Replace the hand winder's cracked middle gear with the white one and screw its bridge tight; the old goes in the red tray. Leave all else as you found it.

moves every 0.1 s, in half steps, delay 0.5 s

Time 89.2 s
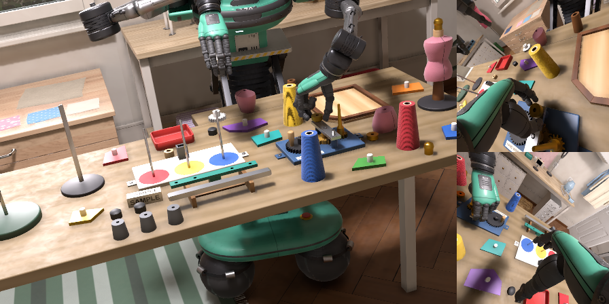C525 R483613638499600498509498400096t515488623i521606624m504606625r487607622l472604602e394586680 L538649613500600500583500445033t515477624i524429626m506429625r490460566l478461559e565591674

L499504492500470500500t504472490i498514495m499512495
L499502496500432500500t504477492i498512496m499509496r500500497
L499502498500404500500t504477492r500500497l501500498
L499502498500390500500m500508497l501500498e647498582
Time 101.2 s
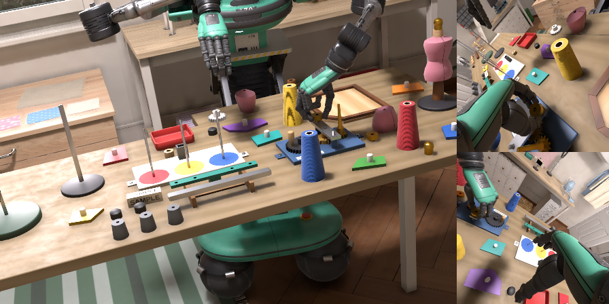C525 R483613638499600498509499400096t515488623i521606624m504606625r487607622l472604602e394586680 L539649613501600500600499499020t514471624i524435625m506437624r490460564l479461557e589594683

L494504500500418500500t505491498i498506498m500505498r500499497
L494504500500412500500t505494499i499505499m500503499l500499499
L493504498500406500500t505496499i499504499m500502499r499499499
L493504498502398499500t504497499i500503499r499498500e481506483
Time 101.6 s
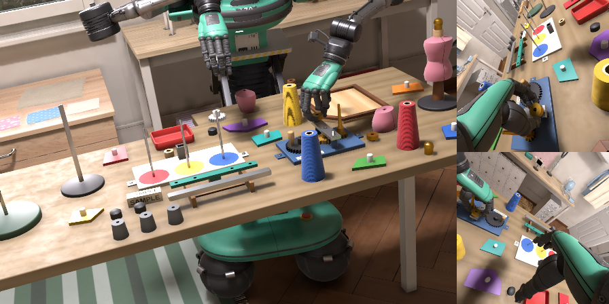C525 R483613638499600498509499400096t515488623i521606624m504606625r487607622l472604602e394586680 L539649613501600500576499565020t513471624i524436625m507437625r491460561l480461555e602589692

L492504496501388497500i499504499r499499501l500499501
L493504494501384497500t504493499i499506499m500504499e448508464
L493504494499384498500t504487497i499509498m500507498e438510465
L493504494501384497500t505477493i499512496m500510496e431514468
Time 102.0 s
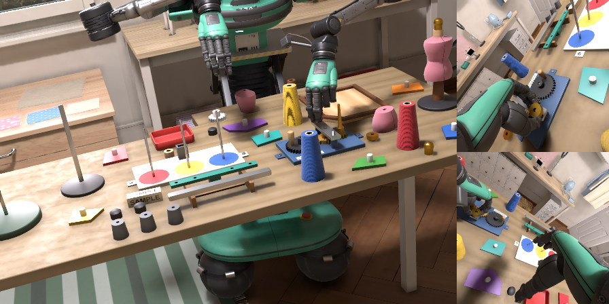C525 R483613638499600498509499400096t515488623i521606624m504606625r487607622l472604602e394586680 L539649613500600500525500597021t513472624i524435626m506436625r491459557l479461552e602589692

L493504494501384497500r500499499l500499499e428514473
L493504492501416497500t505481495i498510497m500507497r500499498l500499498e456504484
L493504492501464497500t504485496i498508498m500506498
Lt504487497m500506498
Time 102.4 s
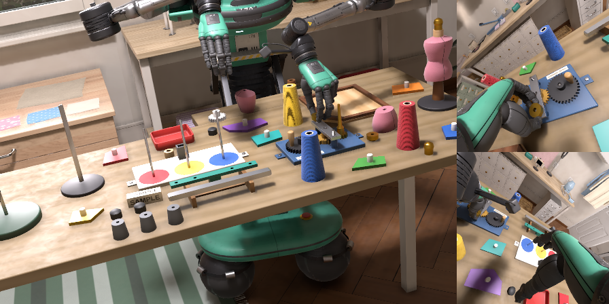C525 R483613638499600498509498400096t515488623i521606624m504606625r487607622l472604602e395586680 L539649614499600500448499585022t514473624i523435626m506436625r490458558l479459553e590591683

Lt504489497i499507498m500505498
Lt504491498i499506498m500504498
L495504491500504500500t502496499i500503499m500502499
L495504491500510500500t499500500i500499500m500500501
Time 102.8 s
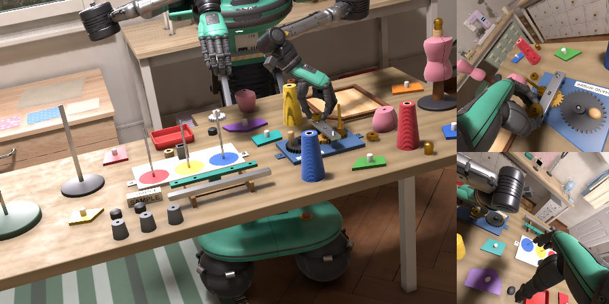C525 R483613638499600498509498400096t515488623i521606624m504606625r487607622l472604602e395586680 L538649614500600500403500525020t514472624i524436625m506437625r490458557l478458552e571594676

L495504491500542500500t500501500m500499500
L495504493500582500500t500502500i500499500m500498500
L496502495500604500500t500502500i500498500m500498499e622476549
L497502497500610500500t500504500i500496500m500497500
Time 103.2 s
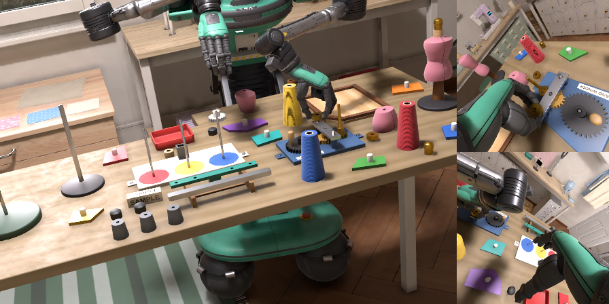C525 R483613638499600498509498400096t515488623i521606624m504606625r487607622l472604602e394586680 L538649614500600500402500522021t514472624i524435625m506437625r490457556l478458551e570593675

L497502499500610500500i500496500m500496500r500501502l501502502e616478566
L499504498500610500500t501502500r500502506l501503503
L499504496501610502500r500500505l501502506
L501502496501608502500r500501503e574480562
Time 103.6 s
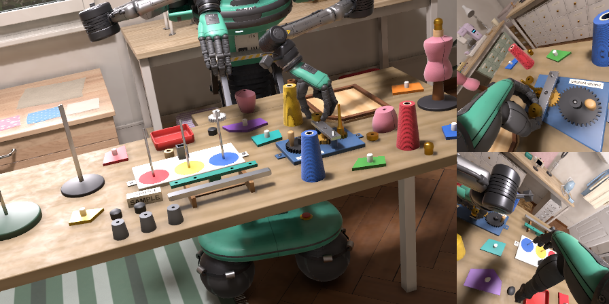C525 R483613638500600498509498400096t515488623i521606624m504606625r487607622l472604602e394586680 L538649613500600500414500552025t514474624i524433626m506434625r490457556l478458551e578593678

L501502496501598502500r500500502
L500502494499586503500r500500502l500500502e538484535
L499504492499580503500r500500502l500500502
L503502490500580500500r500500502
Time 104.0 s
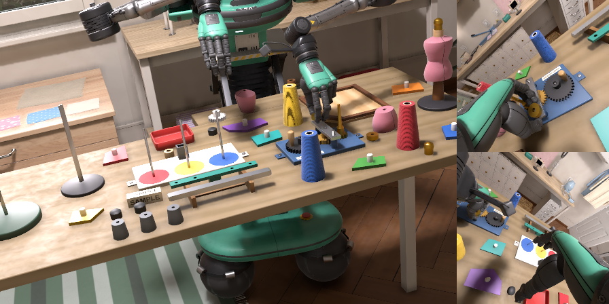C525 R483613638500600498509498400096t515488623i521606624m504606625r487607622l472604602e394586680 L538649614501600500479500598033t514477624i524429626m506430625r490459559l479460553e596589687

L502502493500580500500r500500502
L499502492501584502500r500500502e489544498
L500504494501596502500r500501501e469546484
L498506494500606500500r500501501
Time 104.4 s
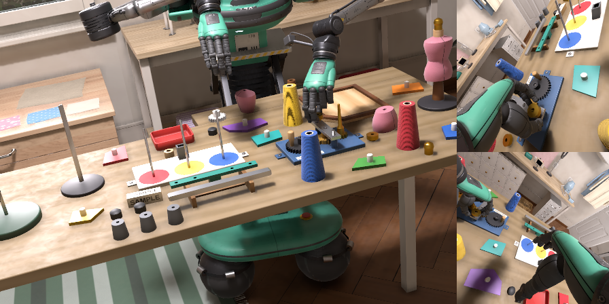C525 R483613638499600498509498400096t515488623i521606624m504606625r487607622l472604602e394586680 L538649614501600501550499586033t515477624i524429626m506429625r490459563l479461558e603586693

L497504492498612501500
L497506491500602500500
L497504491500562500500
hold
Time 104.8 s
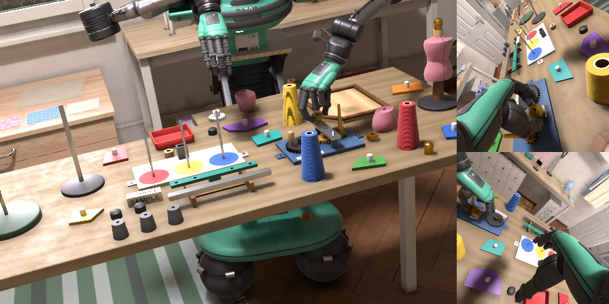C525 R483613638499600498509498400096t515488623i521606624m504606625r487607622l472604602e394586680 L539648613501600500590499543033t515477624i524429626m506429625r490459565l478461559e599591690

hold
hold
hold
hold
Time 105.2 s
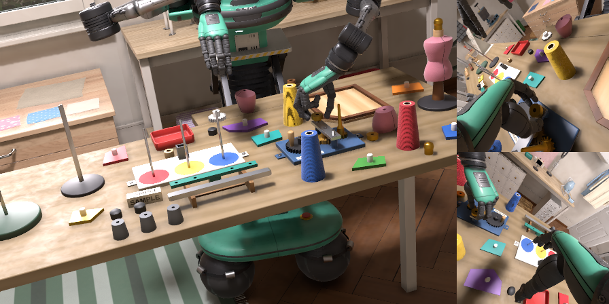C525 R483613638499600498509498400096t515488623i521606624m504606625r487607622l472604602e394586680 L538649613499600500593501462033t515477624i524429626m506429625r490460566l479461559e575594677

L497506491
L498506490
hold
hold
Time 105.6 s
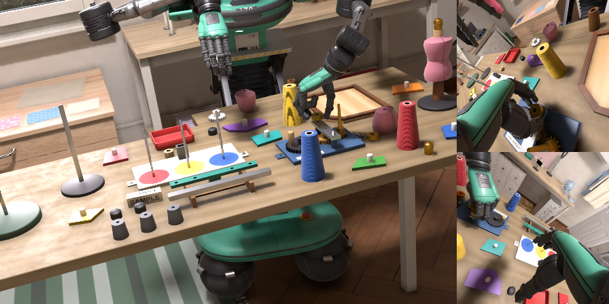C525 R483613638499600498509498400096t515488623i521606624m504606625r487607622l472604602e394586680 L538649614500600500591500459033t515477624i524429626m506429625r490460566l479461559e574593677

hold
Lt500497500i500504500m500503500
L497504492500498500500t500496500i500506500m500505500
L500504494500496500500t500496500i500506500m500505500
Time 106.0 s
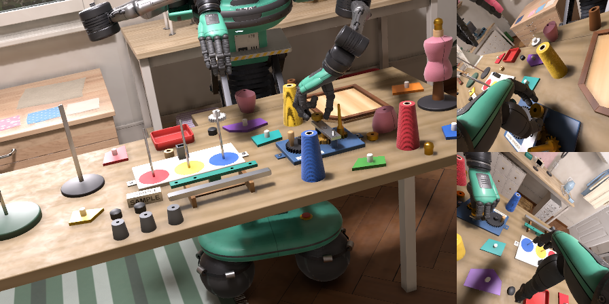C525 R483613638499600498509498400096t515488623i521606624m504606625r487607622l472604602e394586680 L538649613500600500591500459033t515477624i524429626m506429625r490460566l479461559e573593676

L500504494502496499500t500496500m500504500
L497504492502494499500t501496499i500503499m500502499
L497504492500484500500t502487496i499508497m500506497r500500498l500500498
L499504496500446500500t503477492i498513496m500510495r500500497l501500497e609504547
L501502497500406500500t503474491i498513496m500511496
L499500498500392500500t503474490i498514495r500500497l501499497
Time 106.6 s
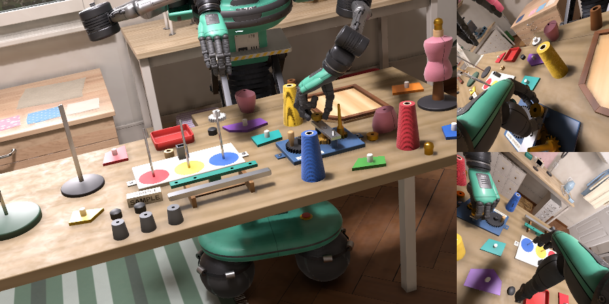C525 R483613638499600498509498400096t515488623i521606624m504606625r487607622l472604602e394586680 L538649613500600500592500460025t515474624i524434626m506433625r490460566l479461559e574593677

L497500499500394500500t504473490i497515495m499511496r500500497
L496502499501402502500t504475490l500500498e585474565
L496502499501410502500t505477492i497513496m499510496r500500497l500500498
L495502498500416500500t504481494i499511497m500508497l500500498
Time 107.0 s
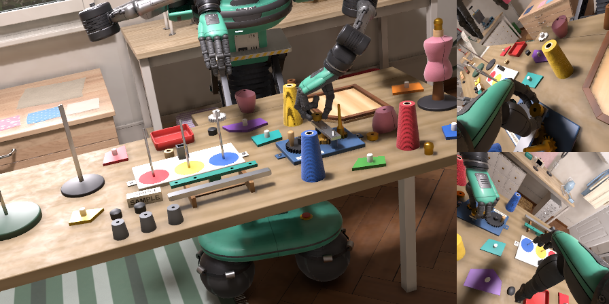C525 R483613638500600498509499400096t515488623i521606624m504606625r487607622l472604602e394586680 L538649613501600500598499479021t515472624i524435625m506437624r490460564l479461558e582594680

L495502498500416500500t504484495i499510497m500506497r500499497l500499498e533492533
L495502498500416500500t504486496i499508498m500505498l500499498
L495502498499412498500t504488497i499507498m500504498r500499498
L494502496499400498500t504489497i499508498l500499499
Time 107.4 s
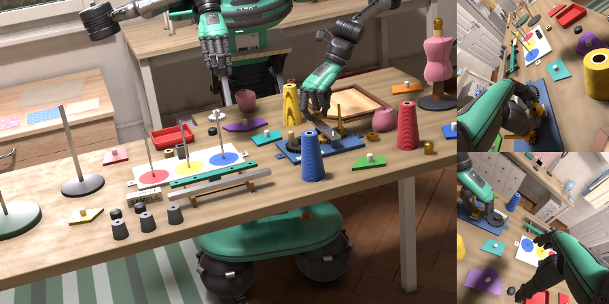C525 R483613638499600498509498400096t515488623i521606624m504606625r487607622l472604602e394586680 L539649613501600500585499553020t513471623i523435625m506437624r490460561l479460555e600592691

L493502494501388497500t504486496i499510497m500506498r500499499e473508478
L493502494501382497500t505481494i498512496m500509497e455508465
L495502493499380498500t505477492i498513496m500510496r499499499e441510462
L495500491501380497500t505476492i498514496m500510496r499499499e431514463
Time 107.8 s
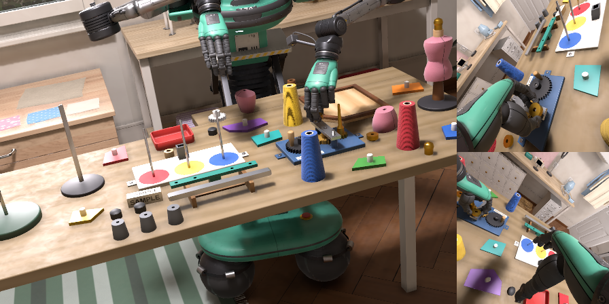C525 R483613638499600498509498400096t515488623i521606624m504606625r487607622l472604602e394586680 L539649614500600501538500592021t513471623i524435625m505436624r490459558l478459552e603590693

L495500491501388497500t505474491i498515496m500511496e431514470
L495498491501428497500t506475491r500499499
L495494491501472497500t506478493i498512496m500509497
L495492493t505483495i498510497m500507498
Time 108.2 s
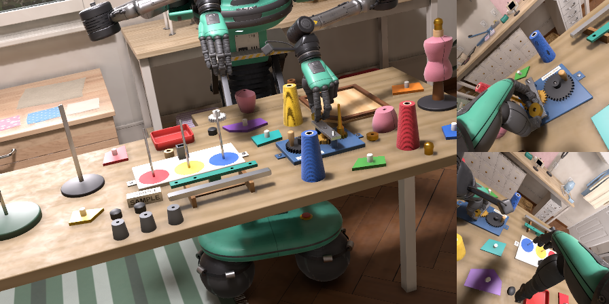C525 R483613638499600498509498400096t515488623i521606624m504606625r487607622l472604602e395586680 L538649614499600501461499592021t514471623i524435625m505436624r490459557l478458551e593592686

L495488493t505488497i498508498m500505499
L495486493t503491498i498507498m501503499
L495486493t502494499i499506499m501501500
L498492494t500495499i499505499m501500500r500500501
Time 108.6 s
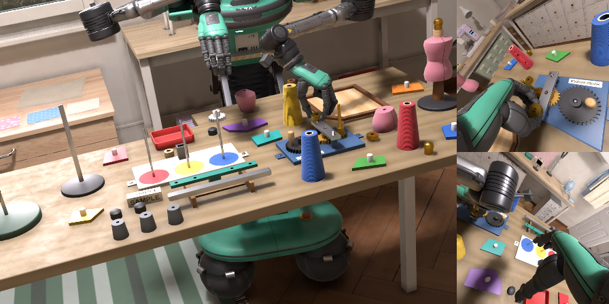C525 R483613638499600498509498400096t515488623i521606624m504606625r487607622l472604602e395586680 L538648614499600500409499542020t513471624i524436626m506437624r490458556l478458551e576595678

L498496494t500496499m500499500r500500502l501501501
Lt500496499i499504499r500501503l501501502
Lr500501503l501501503
Lt500493498i499505498m500502499
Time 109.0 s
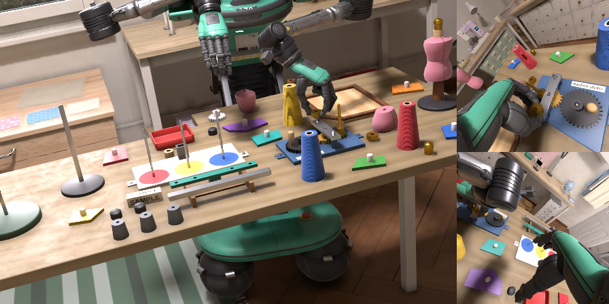C525 R483613638499600498509498400096t515488623i521606624m504606625r487607622l472604602e394586680 L538646614500600500408500540021t516472624i524435626m506437625r490457556l478458551e575594677

Lt501489498i499507498m500504499r500499500l500500501
Lt501485496i499509497m500506498r500499498l500499498
Lt502480494i499512496m500508497
L497502497t502481494r500499498
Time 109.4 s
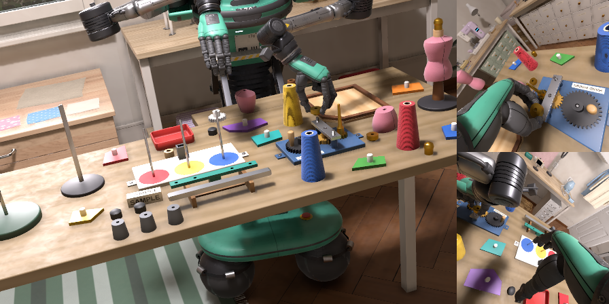C525 R483613638499600498509498400096t515488623i521606624m504606625r487607622l472604602e394586680 L538644613500600500408500540023t516473624i524435626m506436625r490458558l479459552e575594677

Lt501483495i498511497m499507498r500499498
Lt501484496i498510497m499506498l500500499
Lt501486496m499505498
Lt501487497i499509498m500504498
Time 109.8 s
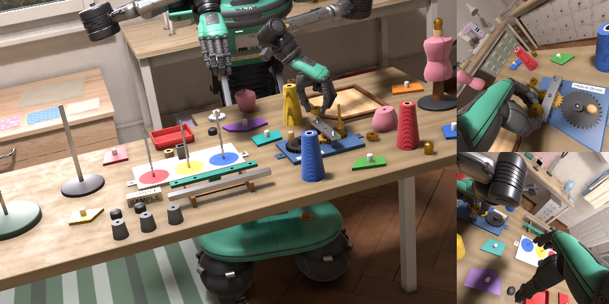C525 R483613638499600498509498400096t515488623i521606624m504606625r487607622l472604602e394586680 L538644613500600500408500540021t516472624i524435626m506437625r490458559l478459553e575594677

Lt501490498i499507499m500503499
L498496494t501492498m500502499
L498484494500502500500t501493498i499506498
L497482499500510500500t501495499i499505499m500501500r500501501l501500501
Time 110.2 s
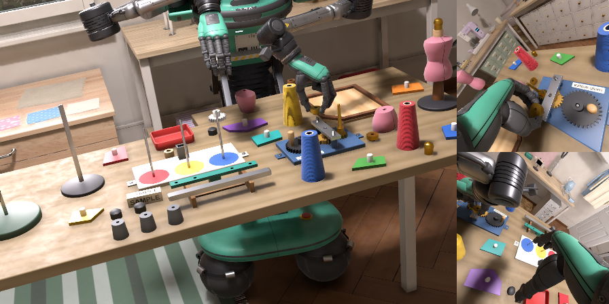C525 R483613638499600498509498400096t515488623i521606624m504606625r487607622l472604602e394586680 L538644614500600500408500540020t515472624i524435626m506437625r490457557l478459552e575594677

L495492504500524500500t501496499i499504499r500501502l501500502
L495502508500540500500t501494499i499504499r500501503l501501503
L493508511500554500500t501495499e584490537
L494510513500562500500i499504499m501500500r500501502e590488544
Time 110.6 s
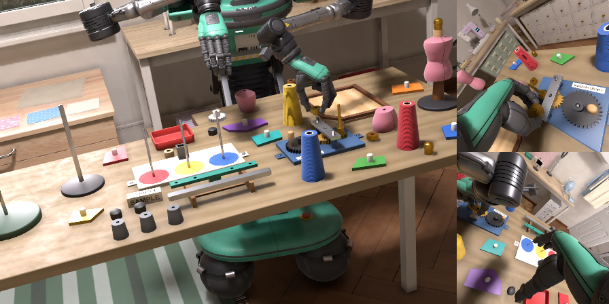C525 R483613638499600498509498400096t515488623i521606624m504606625r487607622l472604602e394586680 L538643614500600500408500540021t515472624i524435626m506437625r490457556l478459551e575593677

L495510515500564500500t501496500i499503499l500500501e590490548
L495512515502564499500r500501502l500500502
L494510513500564500500
L492512514501564502500t500497499r500500502
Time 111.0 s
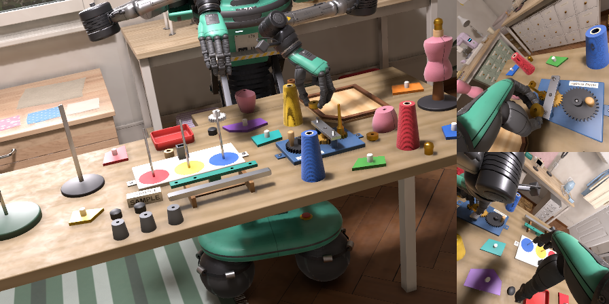C525 R483613638499600498509498400096t515488623i521606624m504606625r487607622l472604602e394586680 L538640615500600500416500555022t515473624i524435626m506437625r490458558l479459553e580592678

L493512515501564502500i500503499l500501501
L495510515500564500500e570488564
L495510515500564500500r500501501l500501501e562486560
L494510513501564502500t501493498i499504499m499501499e558490560
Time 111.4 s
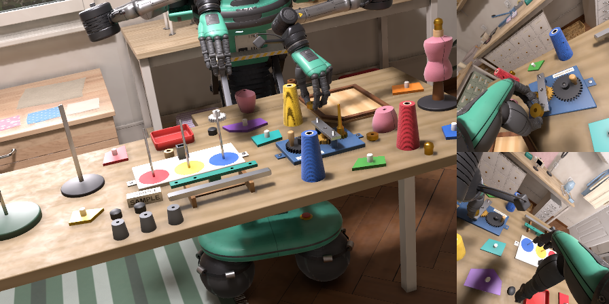C525 R483613638499600498509498400096t515488623i521606624m504606625r487607622l472604602e394587680 L537642619501600500451500587023t515474625i524435626m507436625r490459560l479460555e592591684

L495514515501566502500t501489498i499506499m499503499r499500498l501499498e550494556
L496512512500564500500t501487497i499507498m499504498e545492552
L497512514500564500500t502484496i499510498m500506498r500500497e538492546
L495512515500564500500t501486496i499509497r500499497l500499498
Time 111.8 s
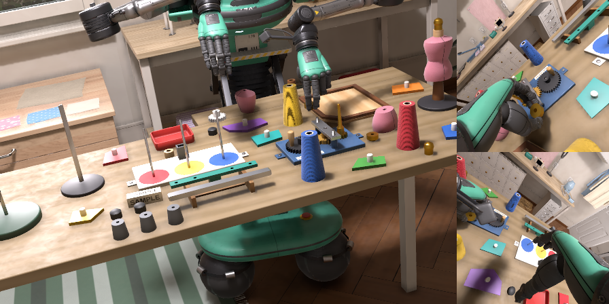C525 R483613638499600498509498400096t515488623i521606624m504606625r487607622l472604602e394586680 L536644623501600500497500600023t515474625i524435626m507436625r490459562l478461556e602590692

L494510513501562502500t501489497i499508498m500504499l500500498
L495516508501552502500t501492498i499506498m500503499r500499497l500500498
L498530505500536500500t501493499i499505499m500502500r500499498l500499498
L497544503502520499500t501494499m500501500l500499499
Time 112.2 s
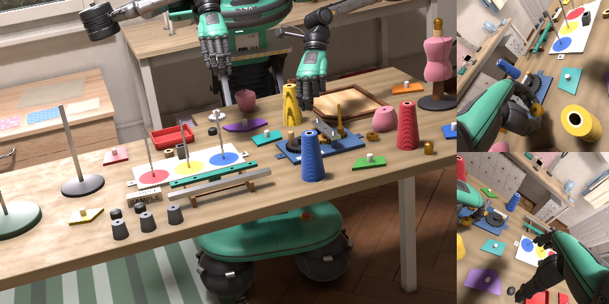C525 R483613638499600498509498400096t515488623i521606624m504606625r487607622l472604602e394586680 L535646627501600500544500590021t515472624i524435626m506436625r490459561l479460555e608589698

L497552499t501495499i499504499r500500501
L497550497500502500500t501496499m500501499r500500502l501501502
L499542496i499503499r500501503
L499528496t501497499m500500499r500501503l501501503
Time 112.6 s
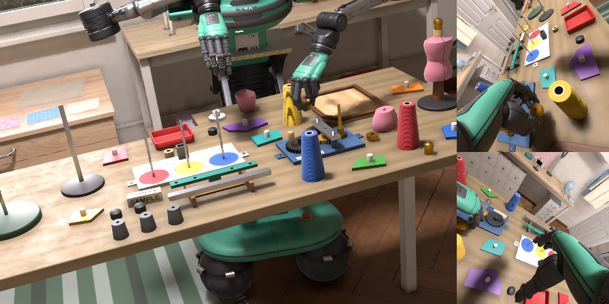C525 R483613638499600498509498400096t515488623i521606624m504606625r487607622l472604602e394586680 L534648630500600500578500563021t515472624i524435626m506437625r490458558l478460553e609589700

L497518499r500501503
L497512497t501493499i499505499m500502500
Lt502488497i499507498m500504499r500499499l500500499
Lt502482495i499510497m500507498r500499498
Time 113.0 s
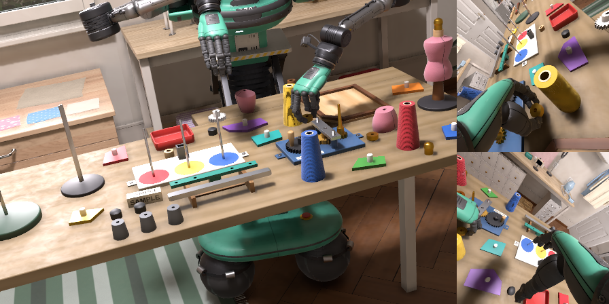C525 R483613638499600498509498400096t515488623i521606624m504606625r487607622l472604602e394586680 L534657631500600500583500555022t515473624i524435626m506436625r490458558l478459552e608594699

Lr500500497l500500498
Lt502486496i498509497m500505498r500499497l500499498
Lt502489498i498508498m500504499l500499498
Lt501490498i498507498m500503499r499499498l500499498
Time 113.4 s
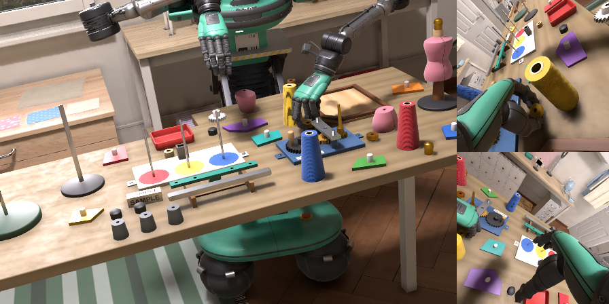C525 R483613638499600498509498400096t515488623i521606624m504606625r487607622l472604602e394586680 L534662631500600500583500555023t515473624i524435626m506436625r490459562l479460555e607595699

Lt501491498i499506498m500502499r499499498
L499504498t501493498m500501499
Lt501494499i500504499r500500501l500500501
Lt501495499m500501500r500501502
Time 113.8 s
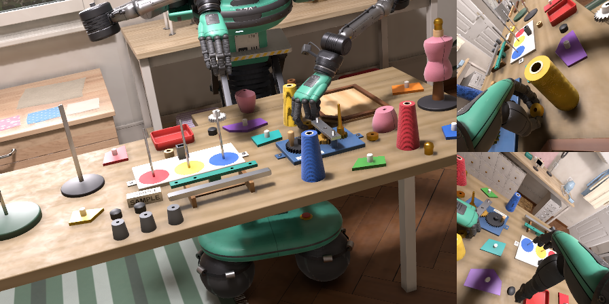C525 R483613638499600498509498400096t515488623i521606624m504606625r487607622l472604602e394586680 L534662631500600500583500555021t515472624i524436626m507437625r490459559l479460553e607595699

L497502499t501491498i499506499m499502499
Lt501488497i499507498m499504499r500500499l501500500
Lt501489498m500503499l501500499
Lt501493499i499505499l500500499
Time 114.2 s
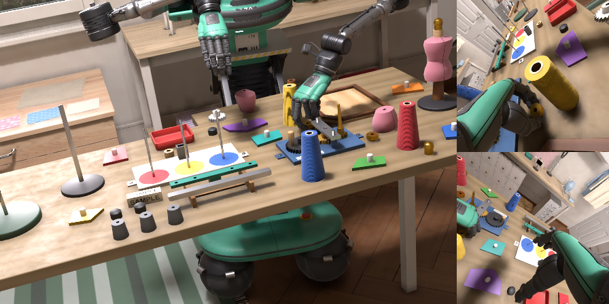C525 R483613638499600498509498400096t515488623i521606624m504606625r487607622l472604602e394586680 L534662631500600500583500555022t515473624i524435626m507437625r490457556l478459551e607595699

Lt500498500i499502500m500501500r500500501l499500500
Lt500501500i500499500m500499500l500500501
Lt500501500i500499500m500498500l500500501
Lt500502500i500498500m500497500
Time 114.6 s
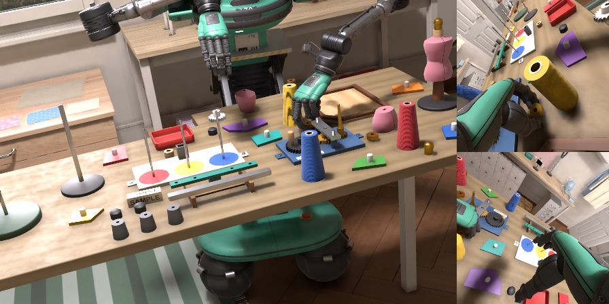C525 R483613638499600498509498400096t515488623i521606624m504606625r487607622l472604602e394586680 L534662631500600500583500555021t515472624i524435626m506437625r490458558l478459552e608595699

Lt500502500i500497500m500497500
Lt500505500i500493500m500494500r500501501l501500501
Lm500494500r500500503l501501503
Li500497499r500499504
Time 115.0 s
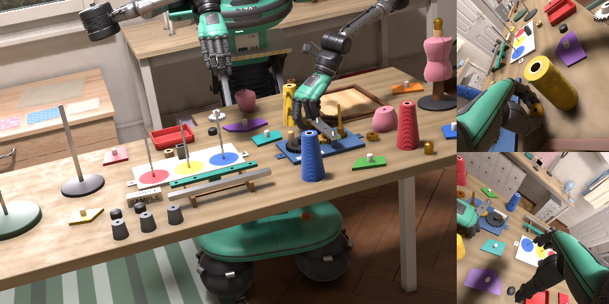C525 R483613638499600498509498400096t515488623i521606624m504606625r487607622l472604602e394586680 L534662631500600500583500555024t515474625i524434626m506436625r490458558l478459552e608595699

Lr500500504l500500503
Ll501501504
Lr500500502
Li499500500r500500502l501501503
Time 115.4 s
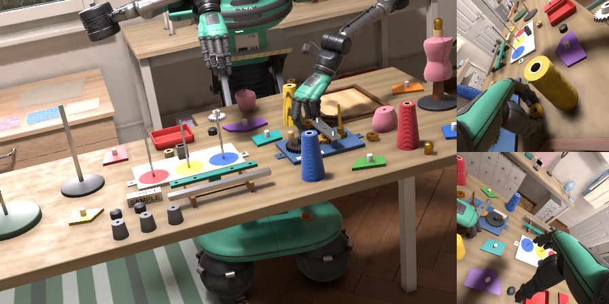C525 R483613638499600498509498400096t515488623i521606624m504606625r487607622l472604602e394586680 L534661631500600500583500555032t515477625i524429626m506431625r490458559l478459553e608595699

hold
L499500496r500501501
L499488496r500501501e523484523
L499476496e523478523
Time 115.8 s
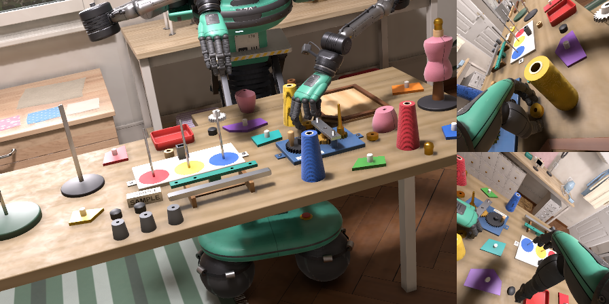C525 R483613638499600498509498400096t515488623i521606624m504606625r487607622l472604602e394586680 L534662631500600500583500555036t515479625i524428625m506428625r490458563l479460558e608595699

L498460494r500501501
L498450490500504500500
L503458473502510499500
L508470452502516499500
L514480433500522500500
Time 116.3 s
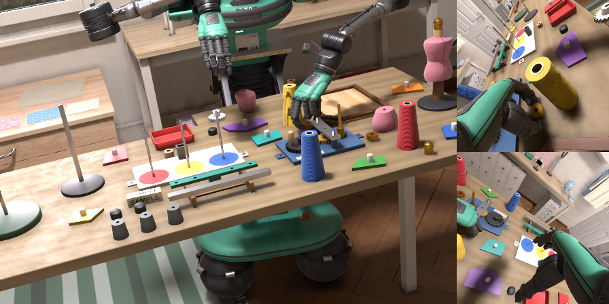C525 R483613638499600498509498400096t515488623i521606624m504606625r487607622l472604602e394586680 L534660631500600500583500555036t515479625i523428625m506428625r490459565l479461560e608594699

L516484422500526500500
L514488427500526500500
L511490438500522500500
L510494452500518500500
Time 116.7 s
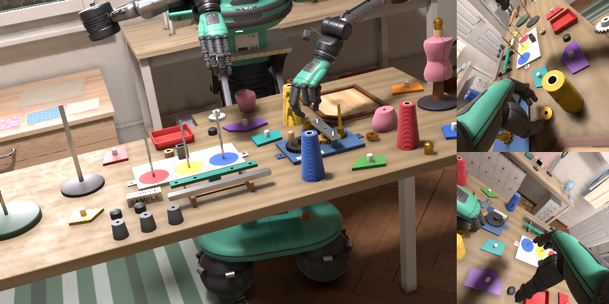C525 R483613638499600498509498400096t515488623i521606624m504606625r487607622l472604602e394586680 L535650629500600500585500552036t515479625i523428625m506428625r490460566l479461560e608591698

L508498463499512498500
L504508475497506499500
L500516487
L498514494500500500500
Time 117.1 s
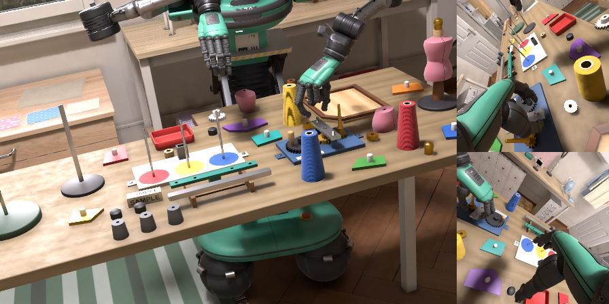C525 R483613638499600498509498400096t515488623i521606624m504606625r487607622l472604602e394586680 L538646614500600500593500536036t515479625i523428625m506428625r490460566l479461560e599592690

hold
hold
hold
hold
